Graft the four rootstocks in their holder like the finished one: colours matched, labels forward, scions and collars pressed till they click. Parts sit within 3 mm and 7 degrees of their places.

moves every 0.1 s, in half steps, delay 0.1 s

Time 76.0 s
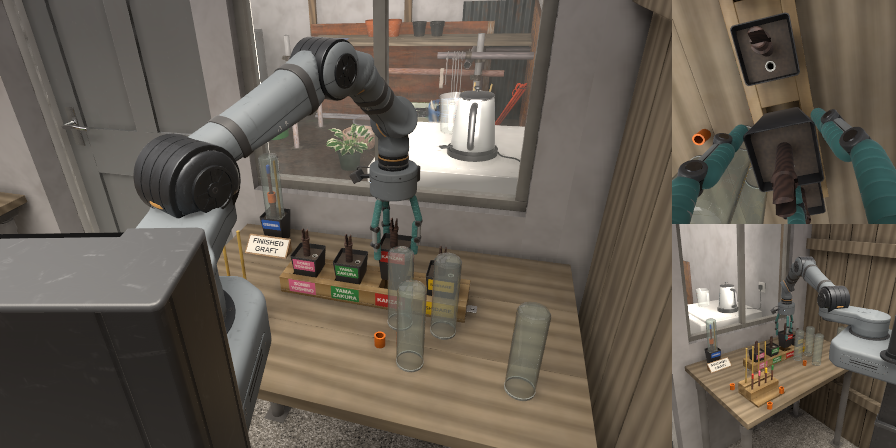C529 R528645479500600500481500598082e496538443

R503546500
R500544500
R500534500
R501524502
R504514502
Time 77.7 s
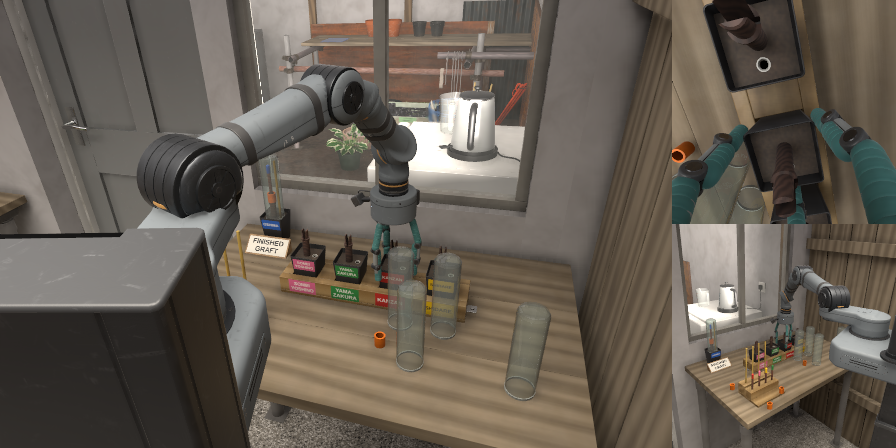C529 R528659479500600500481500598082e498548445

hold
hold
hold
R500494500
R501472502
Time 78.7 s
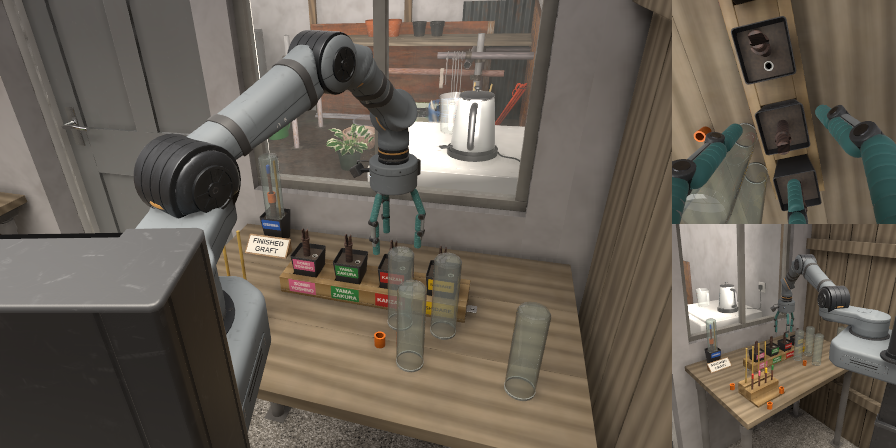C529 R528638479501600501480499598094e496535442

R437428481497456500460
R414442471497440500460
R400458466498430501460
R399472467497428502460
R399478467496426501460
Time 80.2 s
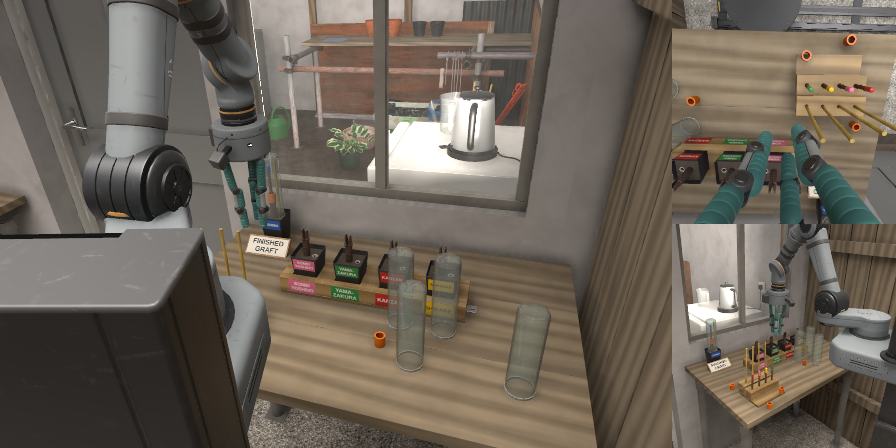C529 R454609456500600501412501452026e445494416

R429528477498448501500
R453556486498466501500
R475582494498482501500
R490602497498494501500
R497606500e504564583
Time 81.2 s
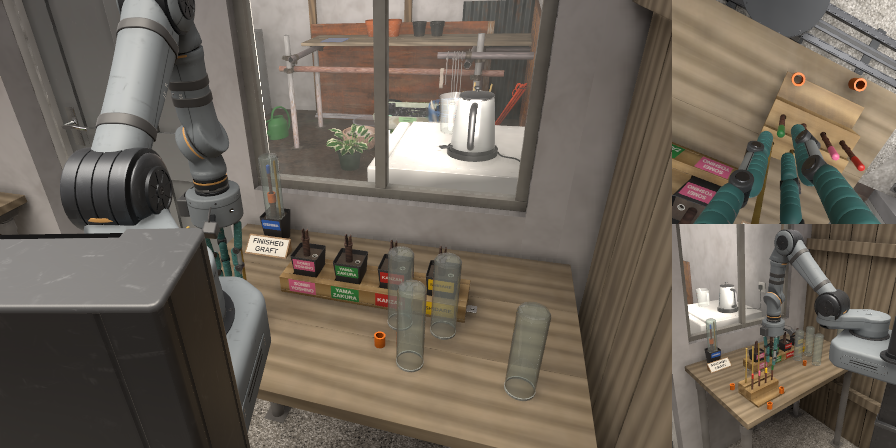C529 R440640451500600499434499425026e438509436

hold
hold
R500502500
R503514500502500503500
R506528501502500506500
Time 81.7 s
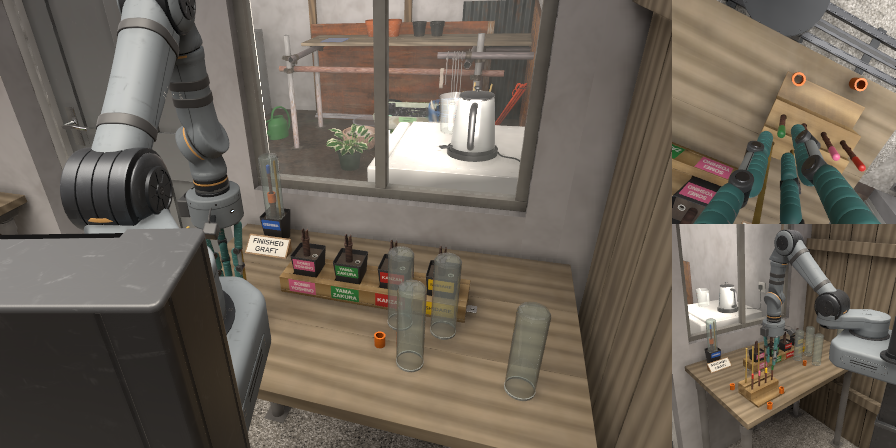C529 R440641451499600500434500425026e438509436

R506540501
R501546502
R500538500
R502524499500500500474
R502512499
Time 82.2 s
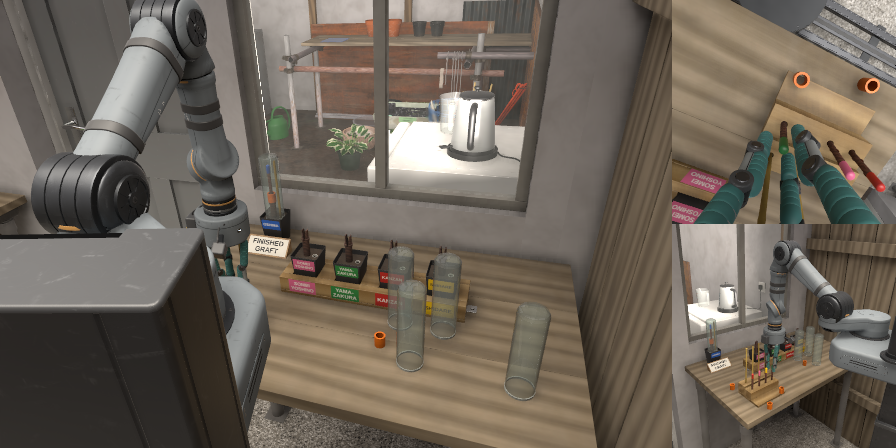C529 R441651451497600500434498425026e440519439

R500506500
hold
hold
hold
R500472500
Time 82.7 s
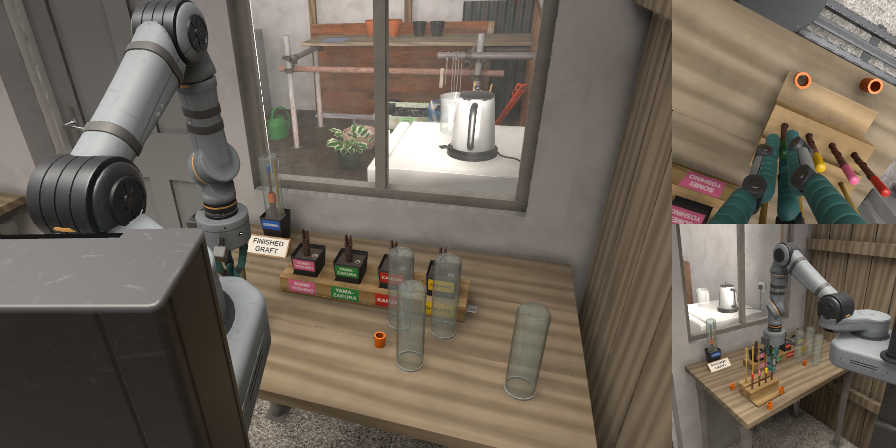C529 R441652451497600500434498425009e440521439

R500442500
R504414502
R510400503
R523402510
R536414517499502498500
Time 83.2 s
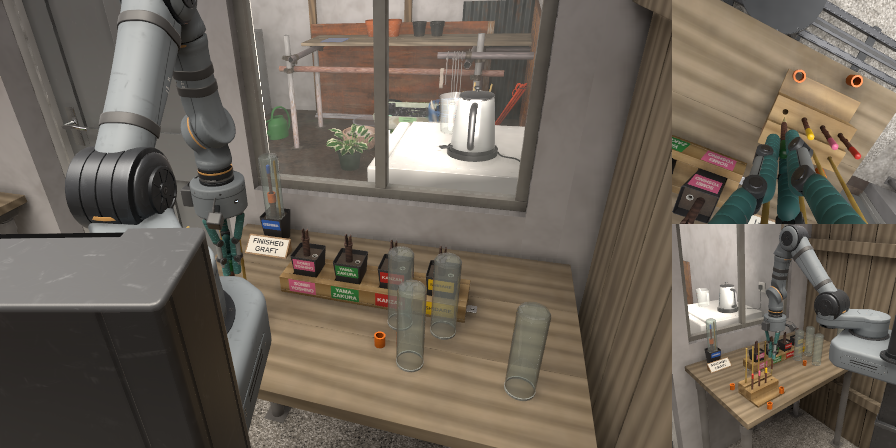C529 R443633452497600501434499425009e440505432

R552428531499504498500
R569440543
R586452552499504498500
R597462559499506498500
R601472561500506500500
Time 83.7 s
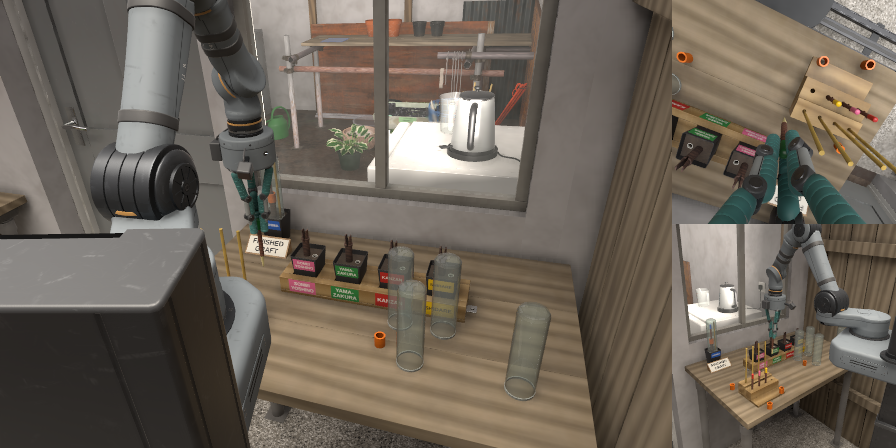C529 R460616462498600500432499427009e448497424

R603482564502506499500
R603490564502506499500
R605494563500506497500
R605496563500506497500
R598498561503506498500
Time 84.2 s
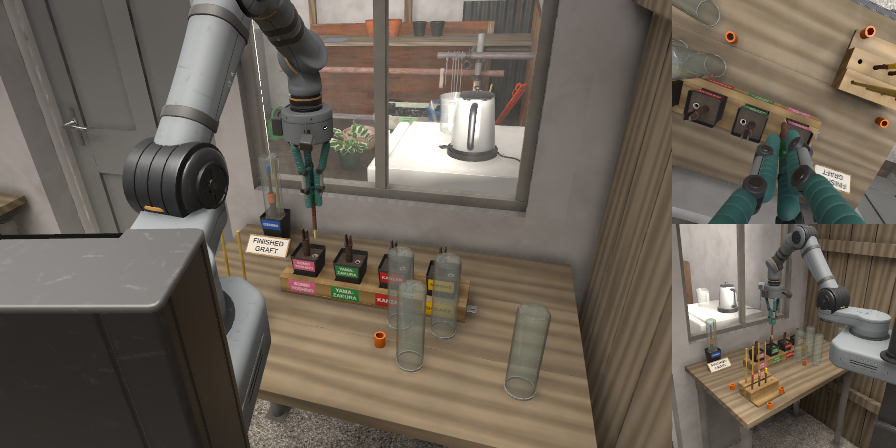C529 R488612479499600499428498431009e466505433

R578500548503504498500
R554500534
R526500518503502498500
hold
hold
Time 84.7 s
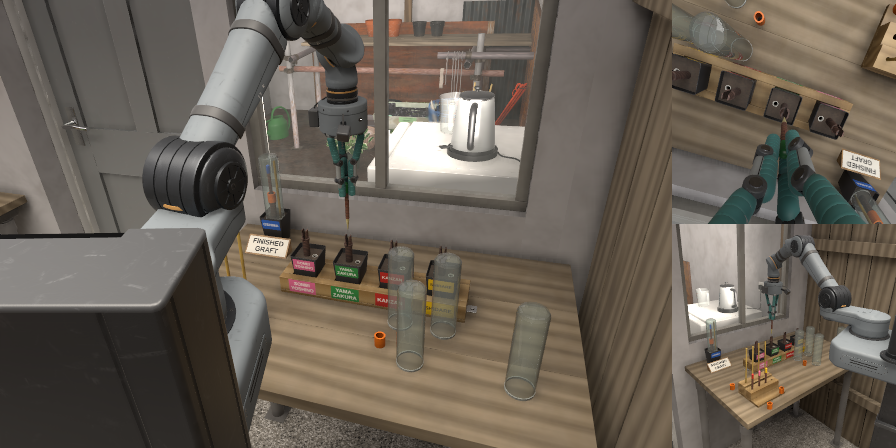C529 R504612488500600500425500433009e479514440

hold
hold
R500516500497512500500
R500534500497522500500
R498544501497518500500
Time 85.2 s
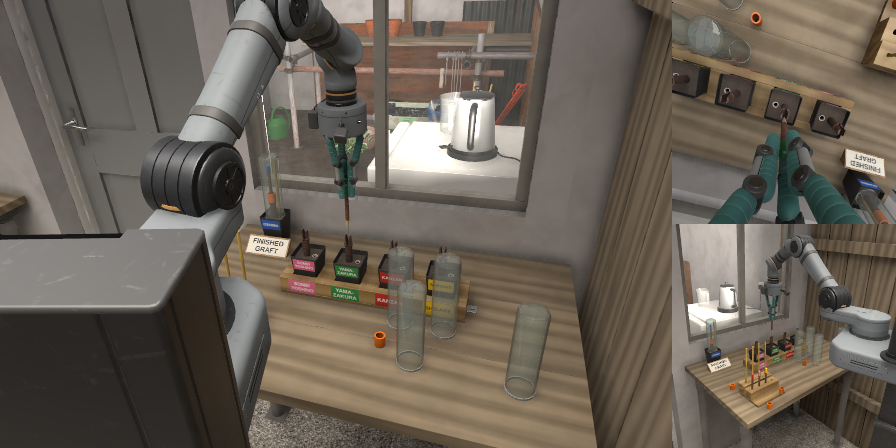C529 R503614488500600499422500438009e478514440

R498544501
R500536500
R500528500
R500522500
R500522500
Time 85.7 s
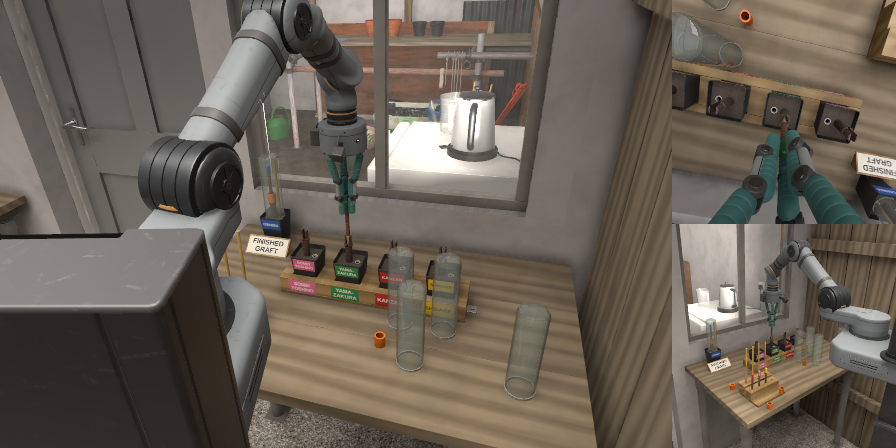C529 R503623488501600498418500442009e479519444

R500522500
hold
hold
R500512500
R500504500498498501515
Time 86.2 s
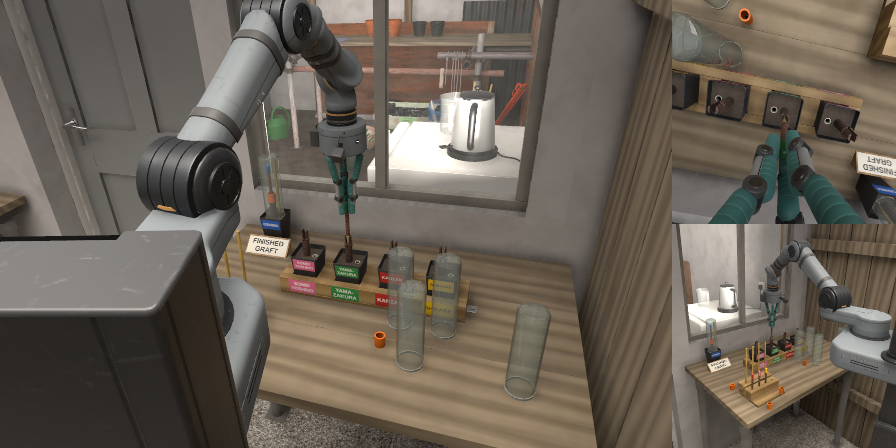C529 R503623488501600499418500442008e479519444

R500502500
R500500500500500500500
hold
R499494498
R500474500
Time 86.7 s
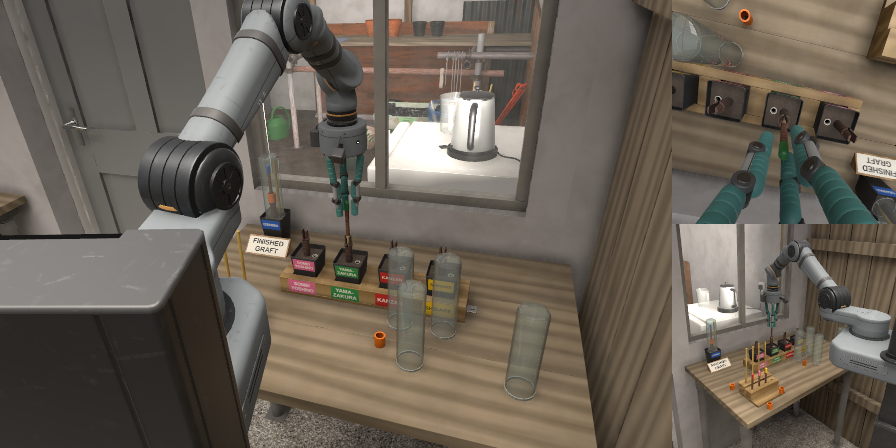C529 R503623488500600499419499442024e479519444

R497448500
R487434493500498500500
R468434485500496500503
R438448472500494500500
R414468461498492501500
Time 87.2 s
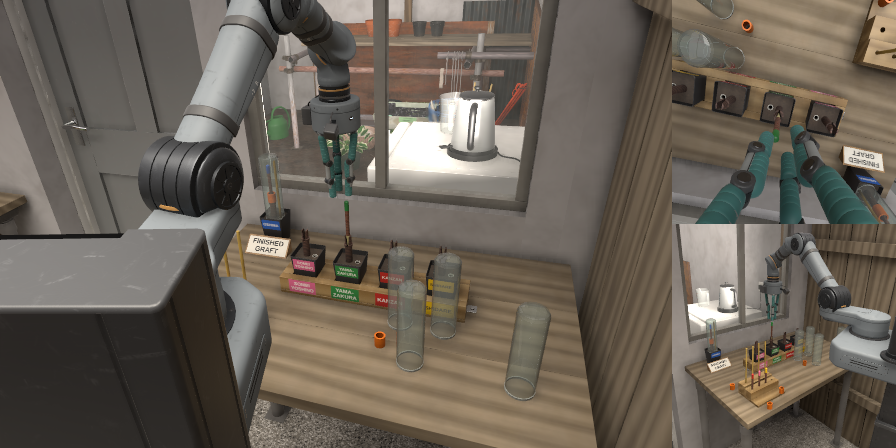C529 R498609486500600500420500440026e476511439

R399486452498492501500e425458462
R395496450498492501500
R391502448499490498500
R391504448499488498500
R391504448498490501500
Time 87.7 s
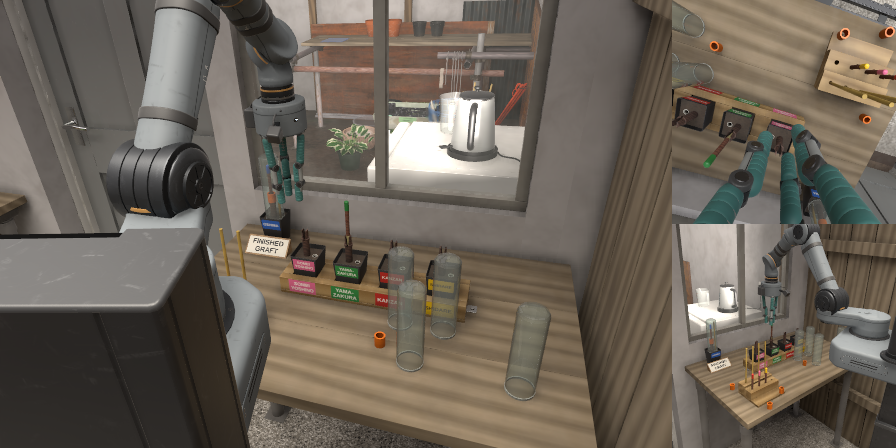C529 R470606473501600500425501434027e456500428

R392504449498490501500
R394506448498490501500
R394510448498490501500
R404524455498492501500
R421542463500492503500
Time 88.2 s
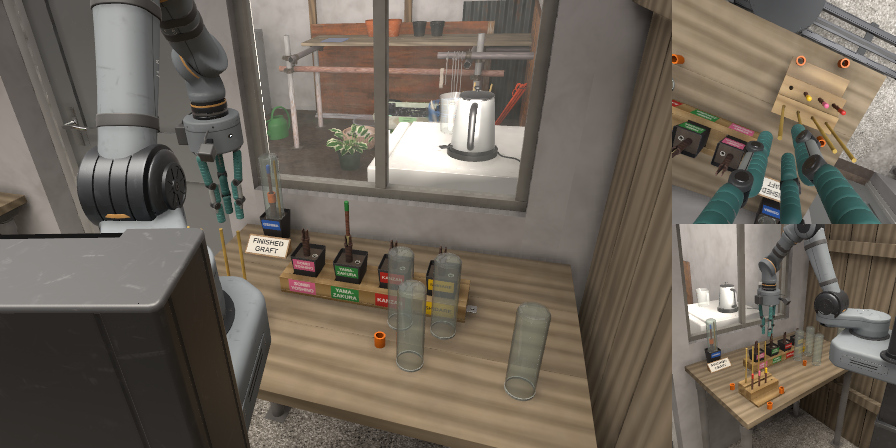C529 R441608459501600500432501427027e438494417

R448564475
R472582486498498501500
R489600496
R497606500
R500586500
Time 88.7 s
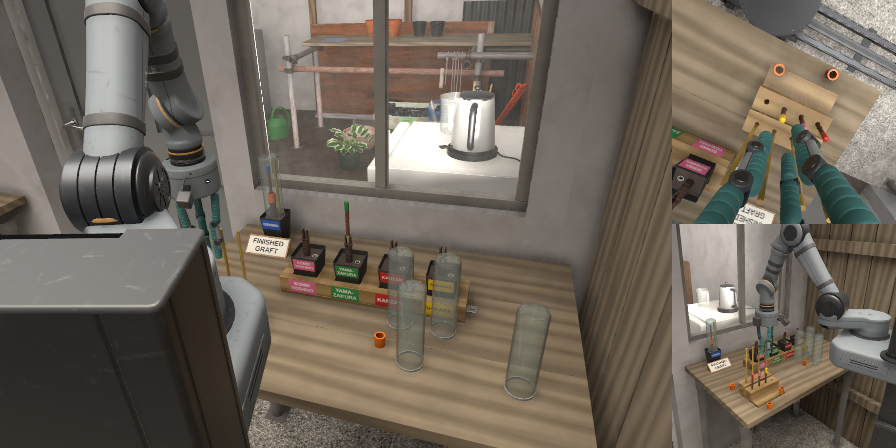C529 R431630454500600499434499425027e430501427

R500560500
R501528502503500500500
hold
R502500499
hold
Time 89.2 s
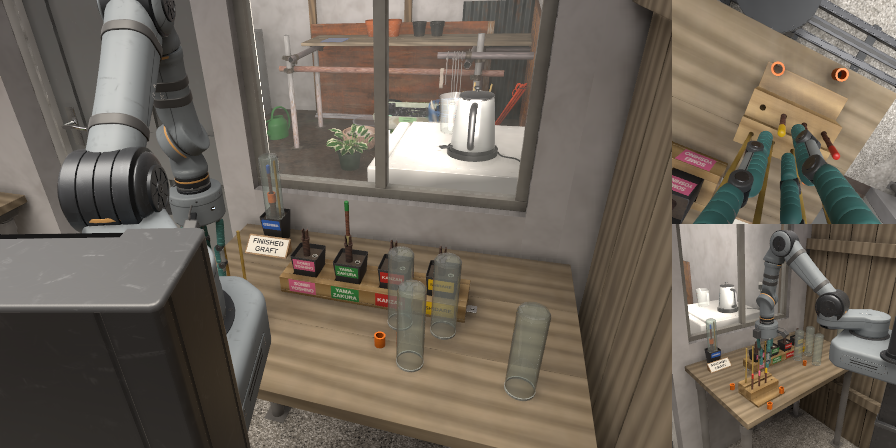C529 R431640454500600500434500425027e430510437

R500500500
hold
hold
R500514500502498503500
R503528500505498504500
R507542499504500502500
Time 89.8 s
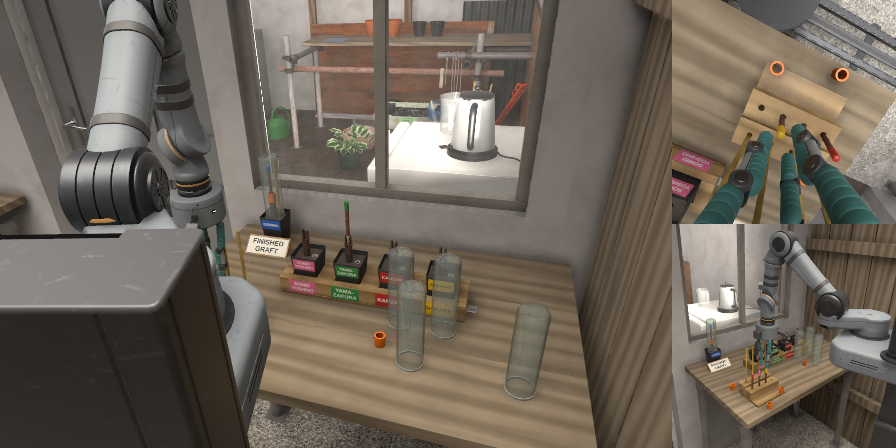C529 R431642454499600501435500424027e431511438

R503546500
R499538498
R499524498500500500473
R503512500
R502506499
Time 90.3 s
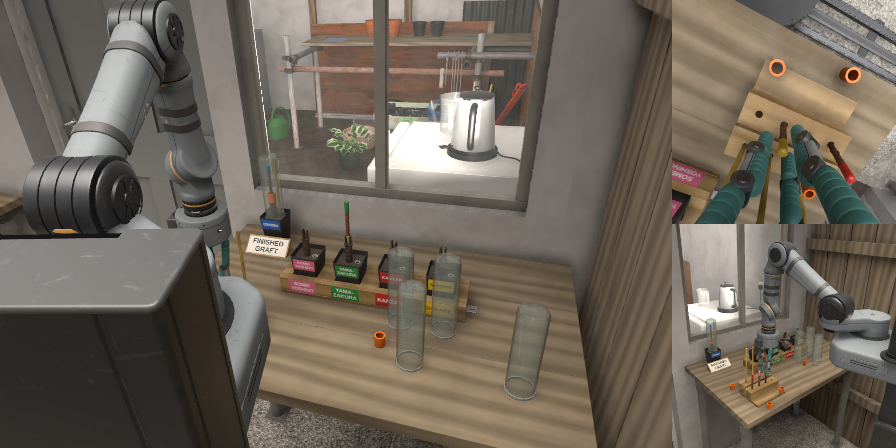C529 R432652454498600502434500424022e431520439

hold
R497500500
hold
R501500502
R500496500
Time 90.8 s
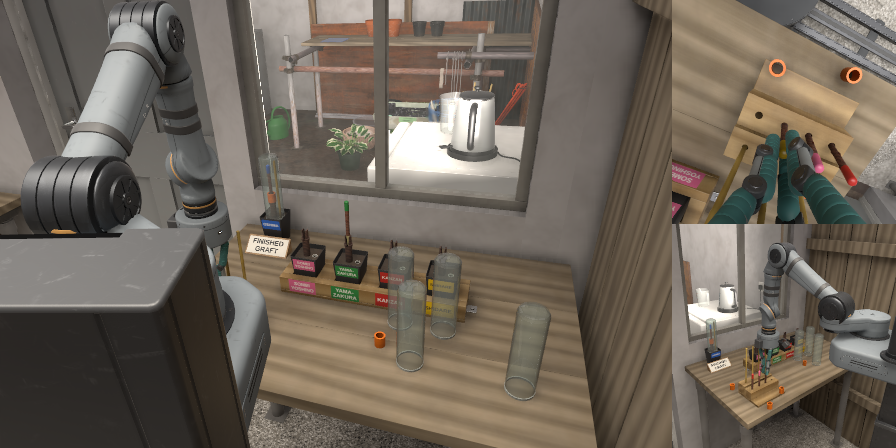C529 R432652454498600502434500425009e431521439

R500472500
R500444500
R504416499
R512398499
R524400499
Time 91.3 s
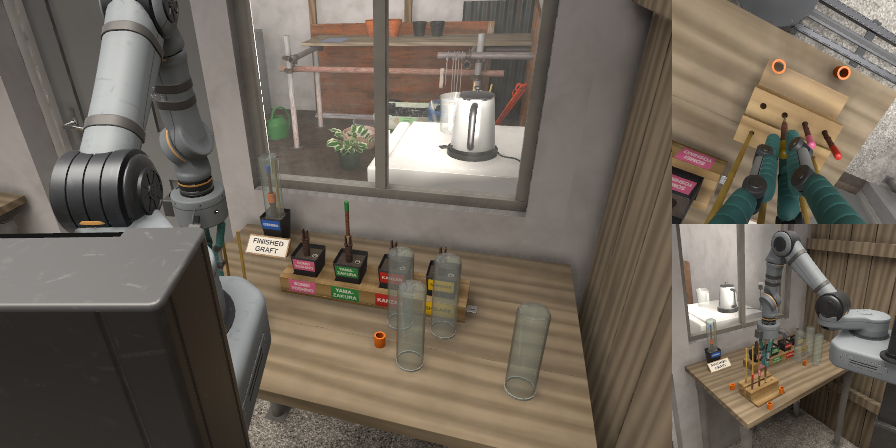C529 R432638454498600503435501424009e431510436

R538412501
R559426507
R578436513497502500500
R597450514
R609462514499504498500
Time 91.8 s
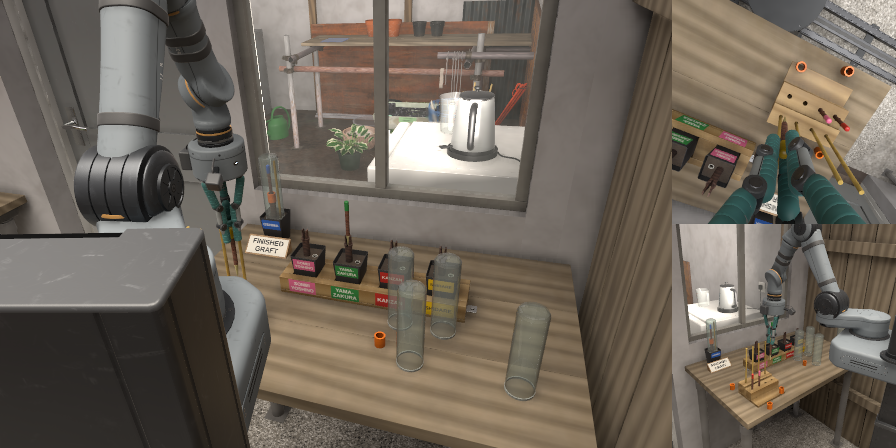C529 R447617456498600502434500425009e440496420

R618472515
R620480518499502498500
R619488516499502498500
R622494517499502498500
R622498517
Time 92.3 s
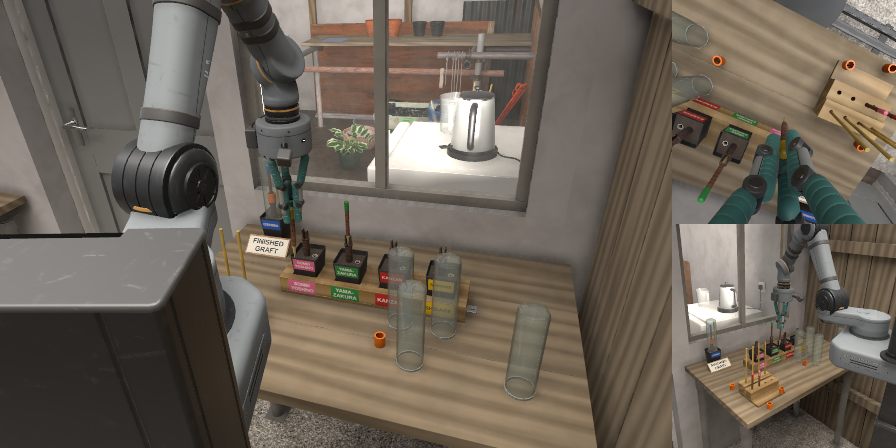C529 R478611460498600501432500426009e458496420

R622500517500504497500
R622502517
R619502516
R618502518502502499500
R620502518502504499500
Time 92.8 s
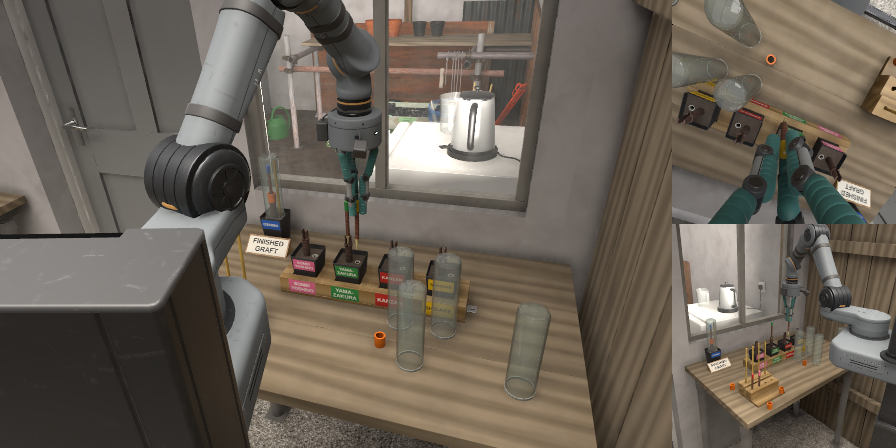C529 R511611464499600500431500428009e480502425

R622502517
R619502516500502497500
R619502516500502497500
R615502517500502497500
R592500514502502499500
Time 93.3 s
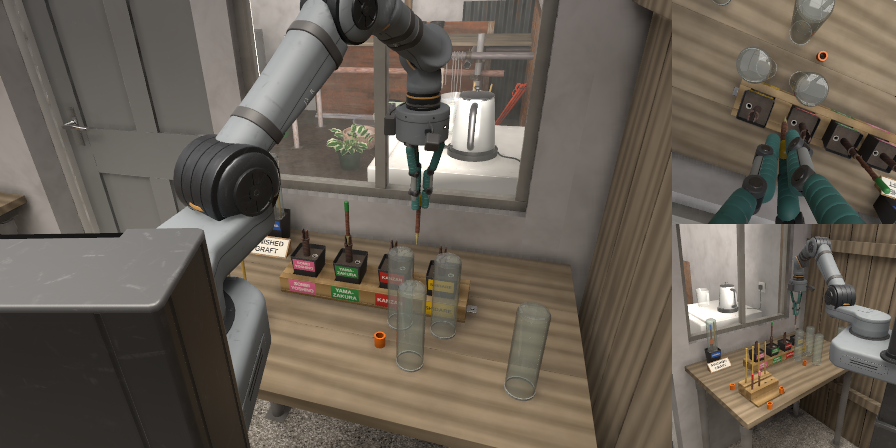C529 R544611468499600499429499430009e503515429

R563500509
R531498507
R508498504
hold
hold
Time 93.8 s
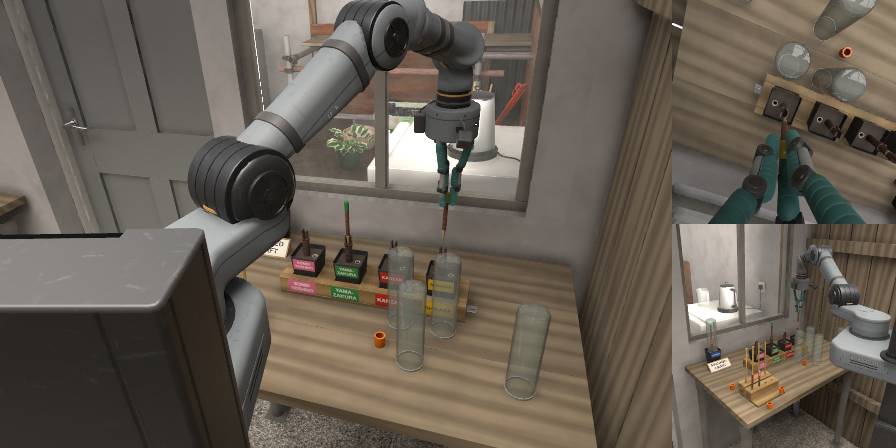C529 R555612470500600500429500430009e514524430

R500518500500506497500
R499534498500508497500
R499542498500506497500
R500542500
R500538500
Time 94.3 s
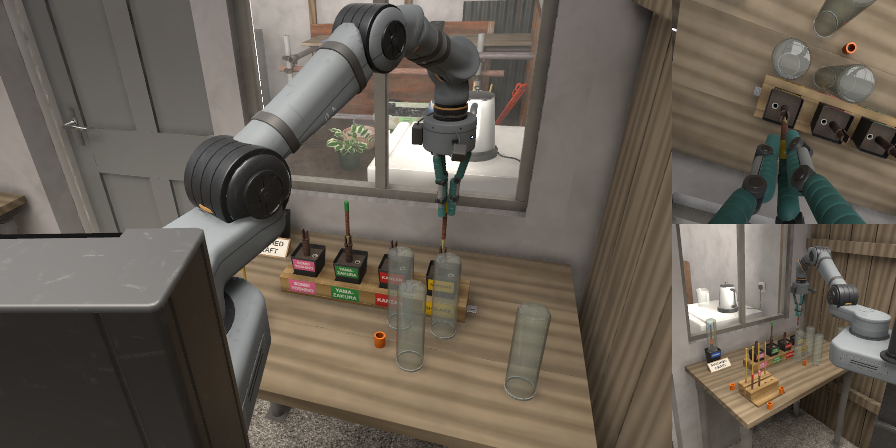C529 R555619470501600500426501433009e514525431

R501528502
R500522500
R500522500
R500522500
hold
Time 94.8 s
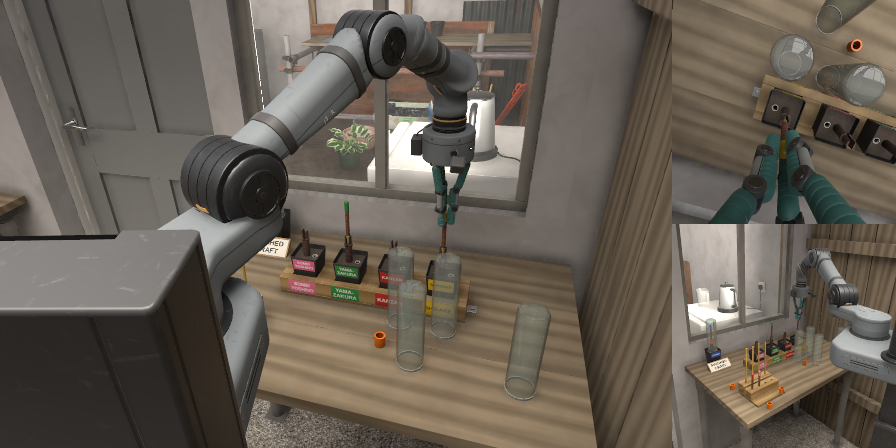C529 R555623470502600501426502433009e514528432

hold
R500512500
R500504500498500501515
R500502500
hold
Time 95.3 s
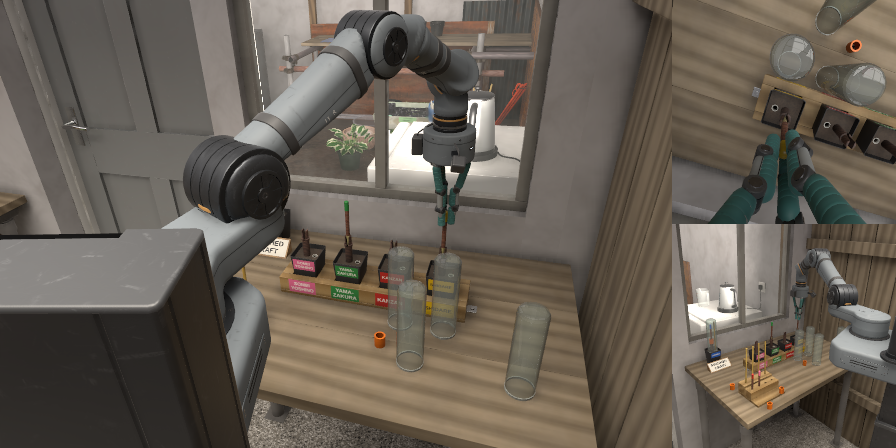C529 R555623470501600500426501433010e514527432

hold
hold
hold
R501496502
R500470500
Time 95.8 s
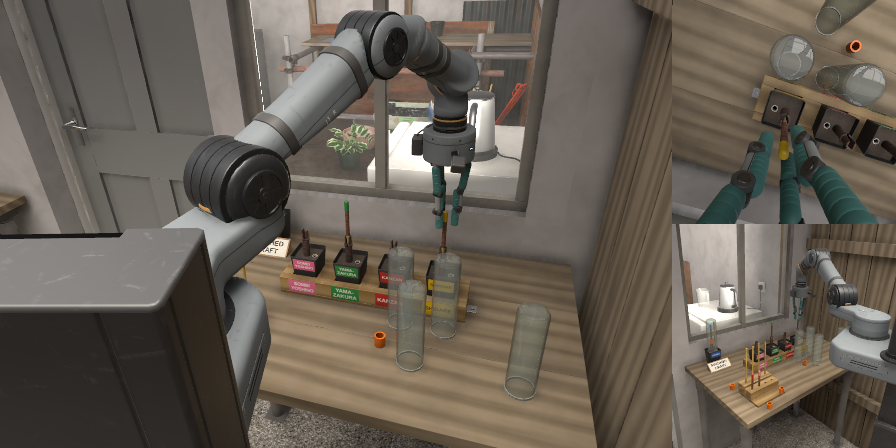C529 R555623470501600500426501433024e514528432

R497442500
R483428498500500500503
R464428495
R428446492500498500500
R400468489498496501500
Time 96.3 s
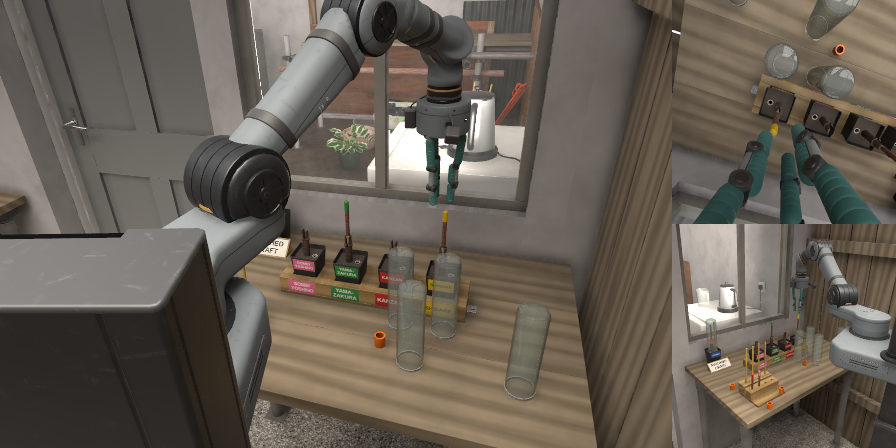C529 R550607469502600501426502433027e510519429

R379488488500496503500
R375500486e409452490
R374506484500498503500
R371508486498496501500
R371508487498496501500
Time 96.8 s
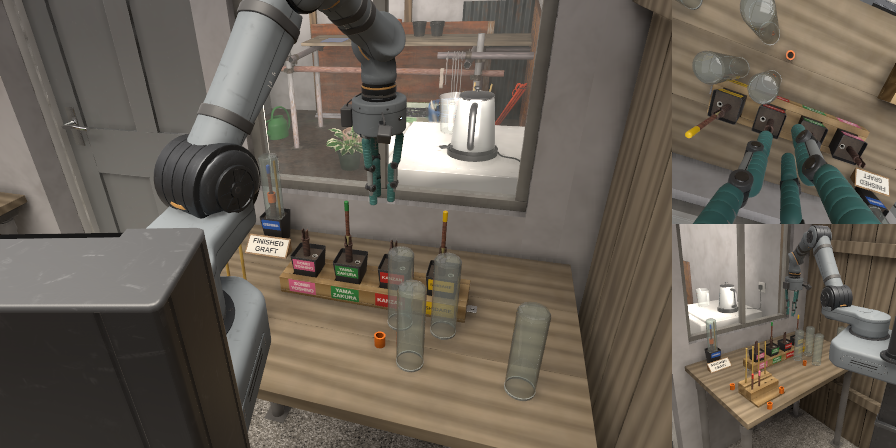C529 R517605466501600502428502431027e487503425

R372506485500496503500
R371506487498496504500
R372508485498496504500
R371508487
R372506485500496503500
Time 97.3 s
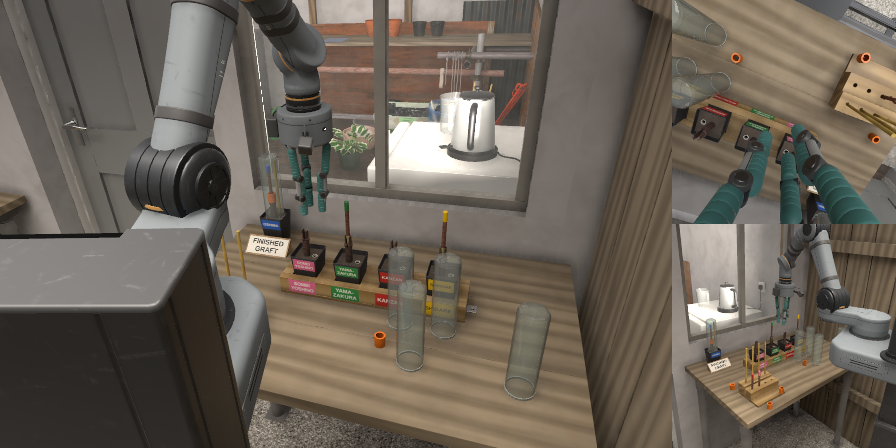C529 R482607462499600502430501428027e464496421

R373506487
R373506487500496503500
R372508485
R372508485502496503500
R375516486
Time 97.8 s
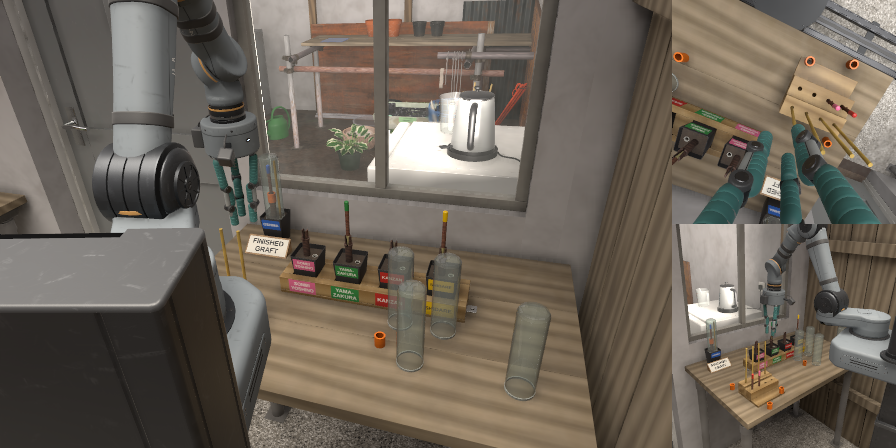C529 R447609459498600502432500426027e444493417

R385528488500496503500
R413548492
R442570497
R470594498
R492608499
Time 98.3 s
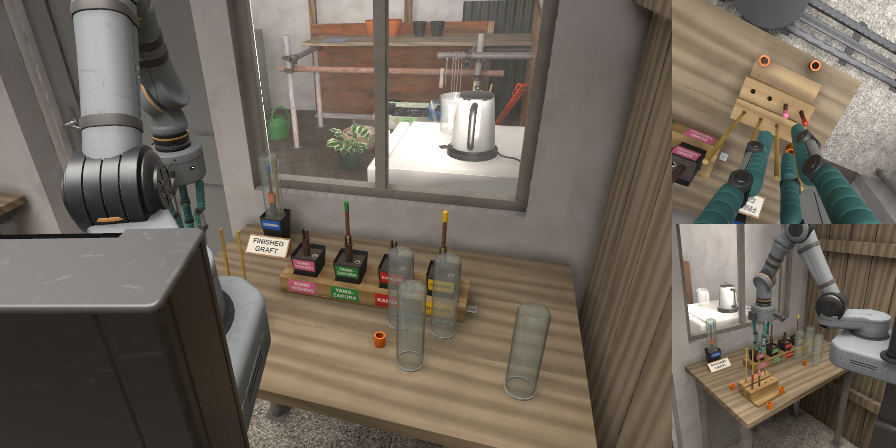C529 R423622457497600502434500425027e428497421

R500594500
R504566502
R504532502
R503508500
hold
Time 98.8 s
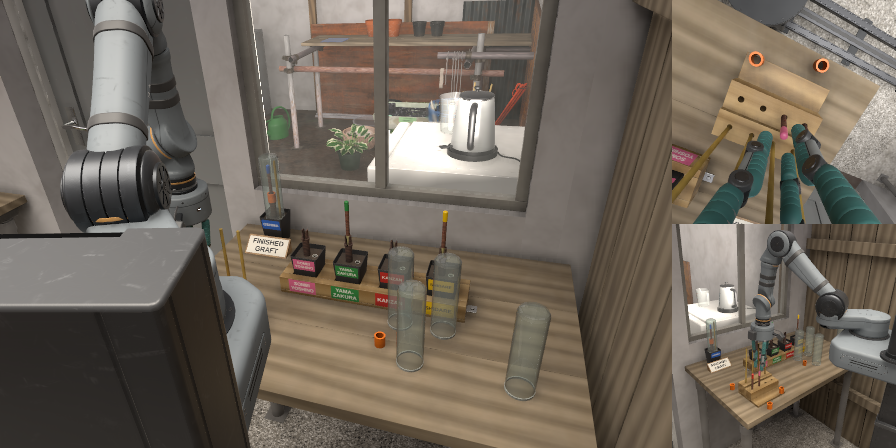C529 R423640457497600502434500425027e426510437

hold
R498516501
R498532501499500498500
R500542503
R498542504
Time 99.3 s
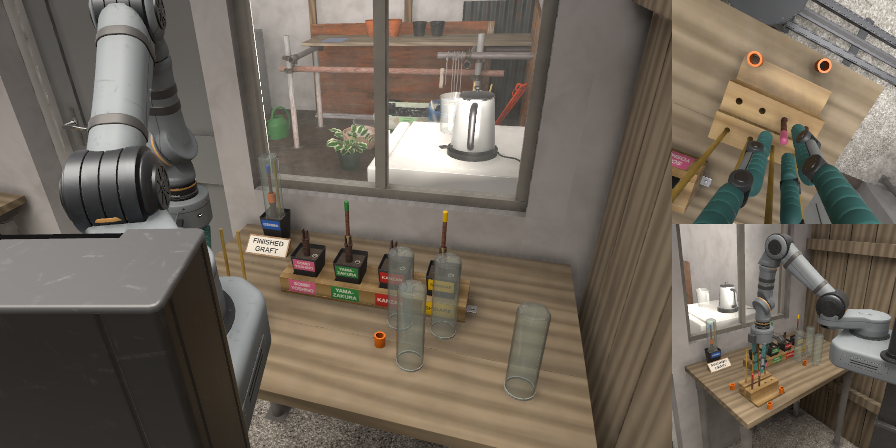C529 R423645456497600502434500425027e425513440

R498534501
R498522501500500500473
R500512500
R501508502
hold
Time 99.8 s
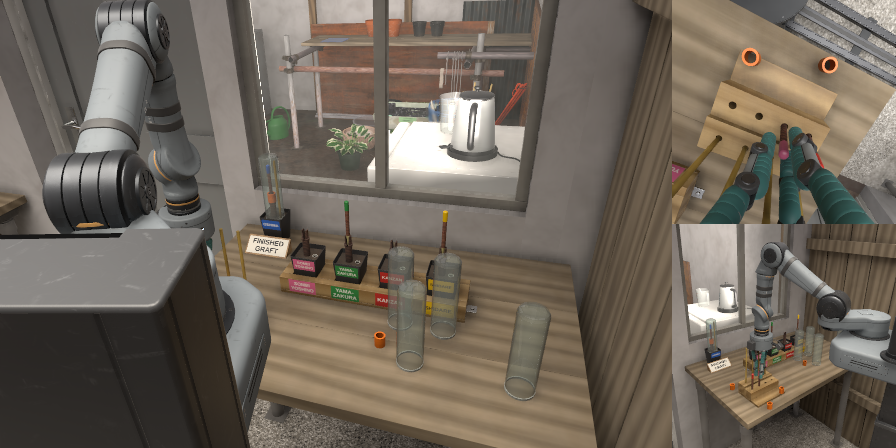C529 R422652457497600501434499425015e424520443

R500500500
hold
hold
R500470500
R502438499
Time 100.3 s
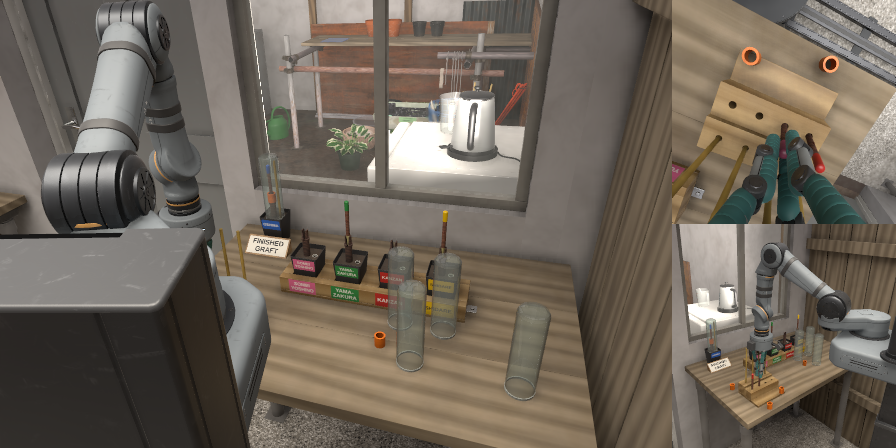C529 R422652457497600501434499425009e424521443

R506410495
R514394495
R527398489
R547412486
R570430489
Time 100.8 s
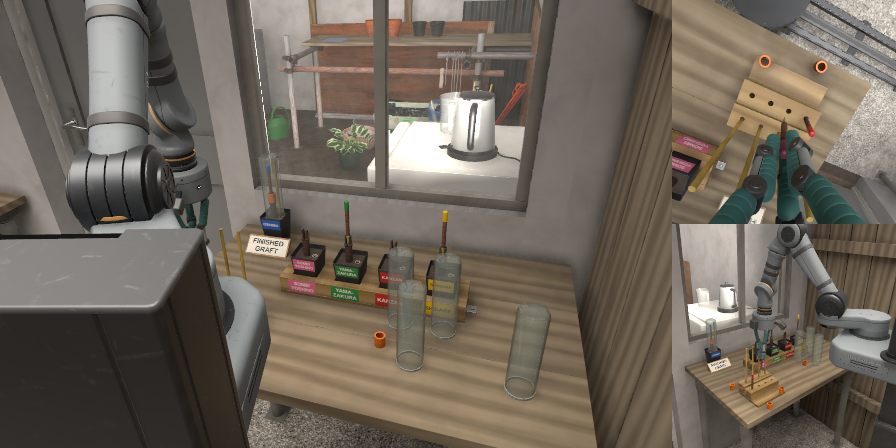C529 R426627456497600503434500425009e429502429

R588444495
R599456514498502497500
R604464536
R596476565498502497500
R583484587499504498500
